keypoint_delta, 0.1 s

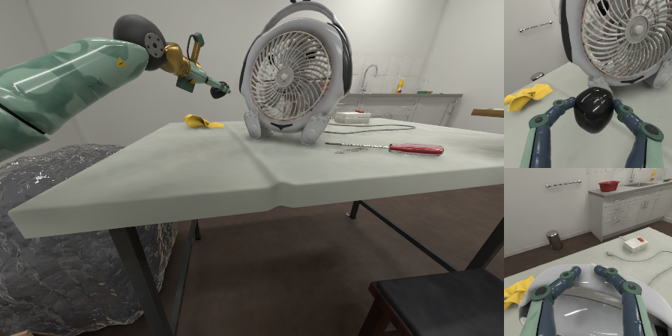R 126 -232 583, 18 38 91, 98 3 -21, 13, tips 0 -12 96, 0 11 96. L -82 -21 446, 47 28 84, 79 29 -54, 36, tips 0 31 96, 0 -16 96. Head -10 23. Camera 880, 0 39 92, 100 0 0

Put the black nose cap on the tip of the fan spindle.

R499510503506507495497505497t500501500i500500500 L525504497499466509525470492t500491499i500513496
